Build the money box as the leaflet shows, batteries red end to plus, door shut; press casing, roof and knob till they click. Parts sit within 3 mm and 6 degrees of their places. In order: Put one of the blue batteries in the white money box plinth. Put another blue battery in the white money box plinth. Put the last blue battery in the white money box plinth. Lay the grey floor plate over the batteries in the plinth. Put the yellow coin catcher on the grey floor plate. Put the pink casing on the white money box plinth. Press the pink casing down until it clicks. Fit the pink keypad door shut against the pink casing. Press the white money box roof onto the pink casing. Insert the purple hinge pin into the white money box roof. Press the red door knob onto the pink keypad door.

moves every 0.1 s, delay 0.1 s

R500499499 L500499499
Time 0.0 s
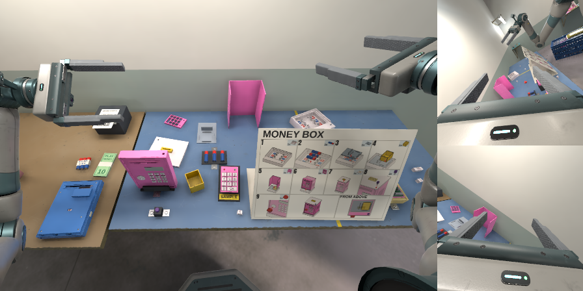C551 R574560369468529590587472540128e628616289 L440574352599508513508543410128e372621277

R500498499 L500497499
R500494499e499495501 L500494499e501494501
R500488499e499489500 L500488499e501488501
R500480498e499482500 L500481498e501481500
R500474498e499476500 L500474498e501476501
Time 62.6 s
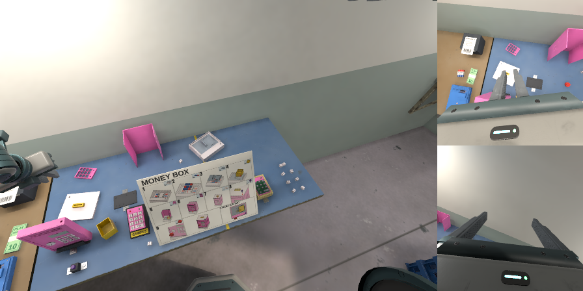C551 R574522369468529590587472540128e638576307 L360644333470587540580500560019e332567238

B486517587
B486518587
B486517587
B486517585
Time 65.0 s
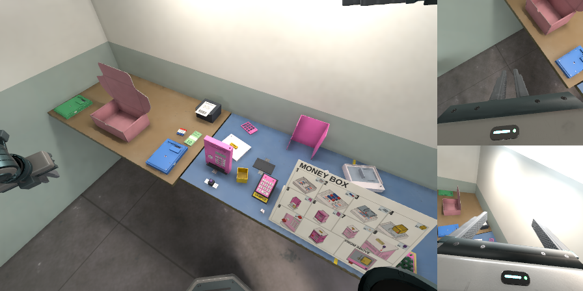C551 R573526369470533589588474539128e639575306 L360644333470587540580500560019e332567239

R478569498480509504497e507496494
R479576497478510504500e499502501
R479579496478511504495e497501503
R479580495478511504500e495500505
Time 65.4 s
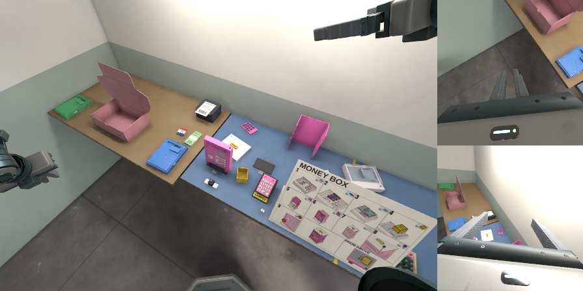C551 R566546369476549584593486535125e641574304 L360644334470587540580500560019e332567239

R480579496478512503494e493501509
R481579495478513503500e490503512
R482579495479514502494e485508516
R482579495479514502500e482506517
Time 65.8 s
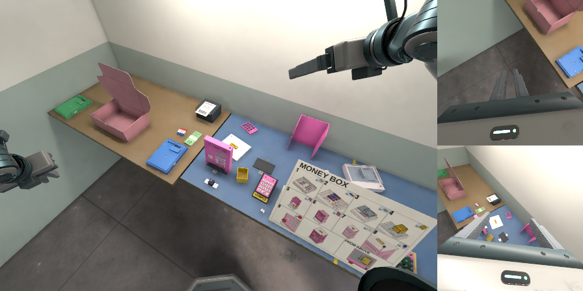C551 R559573368484567572597497524114e639574306 L360644333470587540580500560019e332567239

R482579495480515501494e479512519
R482578495480515501500e478512519
R482578495481516500494e474517520
R482577495481515499500e474515520
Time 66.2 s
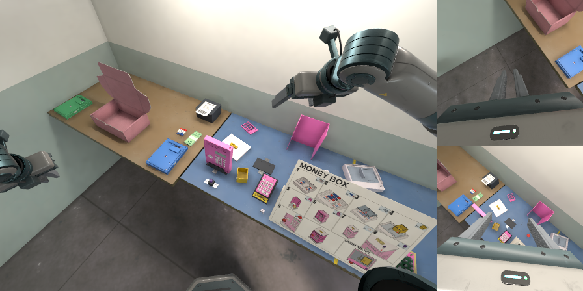C551 R553599367494582557600503507102e633577312 L360644333470587540580500560019e333567239

R482577495483515499494e472519518
R483576496486512499500e474526512
R482576497490510499494e475533507
R482576498494506499500
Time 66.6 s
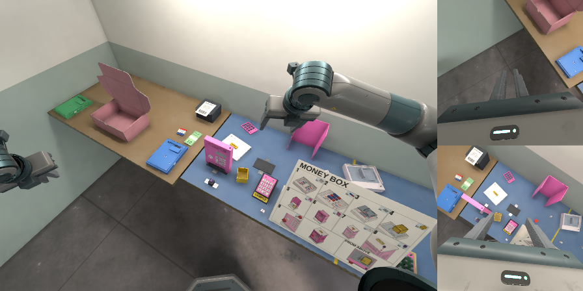C551 R547624366503592540599501490090e624583318 L360645333470587540580500560019e333567239

R482576500497503500495
R482575501
R482575502500500501497
R482575502
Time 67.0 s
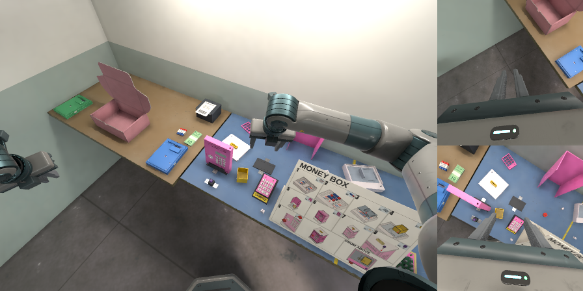C551 R541650366506594533599500484079e617596317 L360645333470587540580500560019e333567239

R483576503
R484575504e477534491
R485574505e476531492
R488567506e477527493
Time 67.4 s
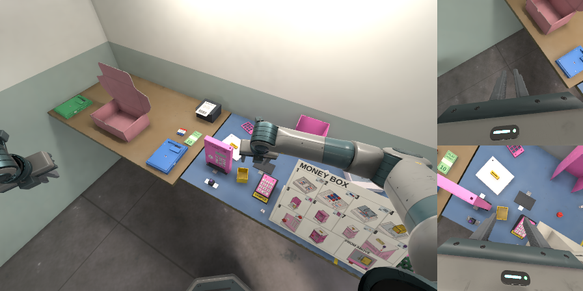C551 R535675367506594533599500484076e610609314 L360645333470587540580500560019e333567239

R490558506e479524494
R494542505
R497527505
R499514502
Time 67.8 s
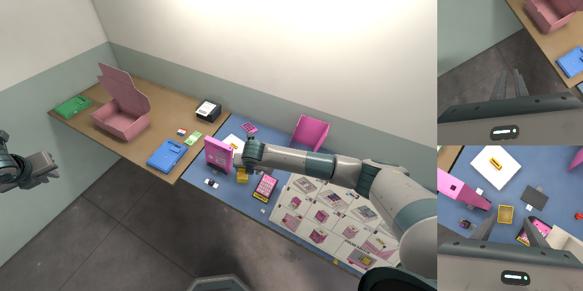C551 R531695369506594533599500484076e604616312 L360645333470587540580500560019e333567239

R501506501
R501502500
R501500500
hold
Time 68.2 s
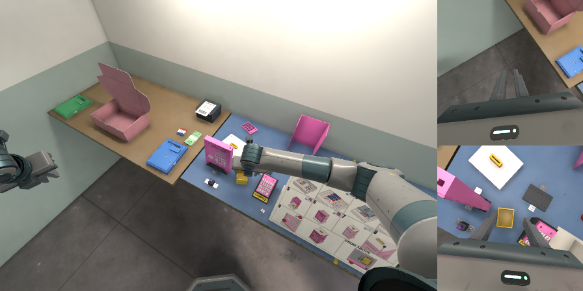C551 R531699370505594534599500484076e602618311 L360644333470587540580500560019e333567239

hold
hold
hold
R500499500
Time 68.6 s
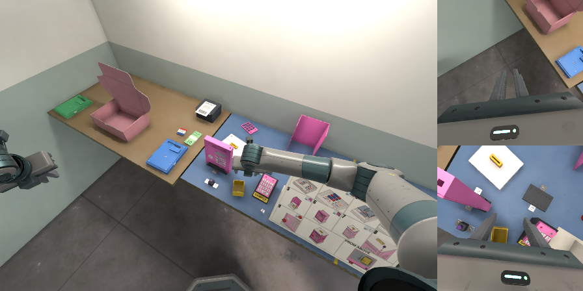C551 R531699370505594534599500484076e602618311 L360644333470587540580500560019e333567239

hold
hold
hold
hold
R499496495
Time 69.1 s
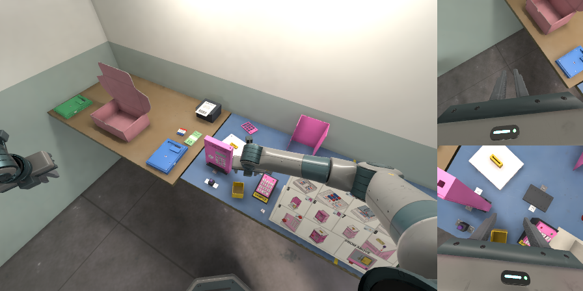C551 R530699370505594534599500484076e602618312 L360644333470587540580500560019e333567239

R496492489
R490489476500499499500
R484489464500498499500
R479494456
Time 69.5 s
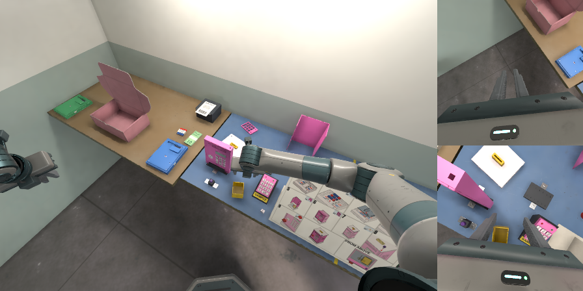C551 R528697366505594534599500485076e602618311 L360644333470587540580500560019e333567238

R479501455500498500500
R483507464500498500500
R489509477
R495508489
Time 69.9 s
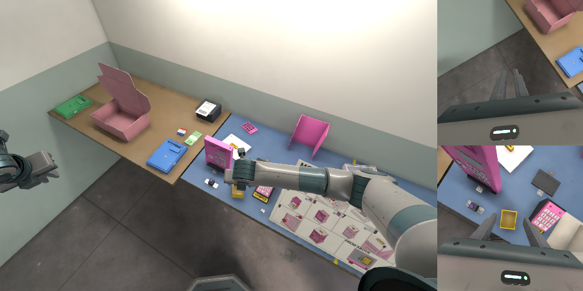C551 R522697353505594534599500487076e600623309 L360644333470587540580500560019e333567239

hold
hold
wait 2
R501503500
R501507501
